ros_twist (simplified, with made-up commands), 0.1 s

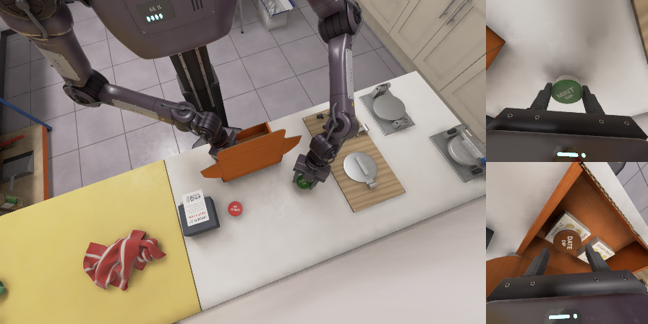R 271 29 78, 22 23 -95, -71 71 1, 68. L 450 241 47, 22 -21 -95, 70 71 0, 54. Base. Camera 588 -7 847, -35 8 -93, 34 94 -5

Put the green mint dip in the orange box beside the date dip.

right_twist: {linear: {x: -0.029, y: -0.120, z: 0.133}, angular: {x: 0.38, y: -0.23, z: -0.04}}
right_gripper: {position: 0.068}
left_twist: {linear: {x: -0.132, y: 0.163, z: 0.102}, angular: {x: 0.00, y: 0.00, z: 0.00}}
left_gripper: {position: 0.049}
cmd_vel: {linear: {x: 0.000, y: 0.000}, angular: {z: 0.00}}
